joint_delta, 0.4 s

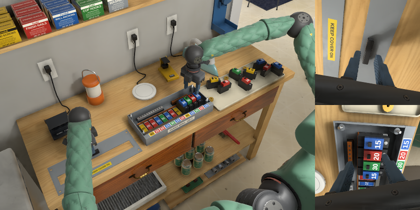R joints 118 26 -106 105 -67 81 -32, 704 25 114, 0 0 -100, -97 -26 0, 56. L joints 126 73 -122 100 -80 91 -68, 713 587 54, 0 0 -100, 100 -4 0, 28. Torso joints 512. Base. Camera -67 719 1066, 59 -37 -72, -56 -83 -3

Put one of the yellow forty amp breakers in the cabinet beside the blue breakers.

R469622516525458550058500 L499501500499500499498500
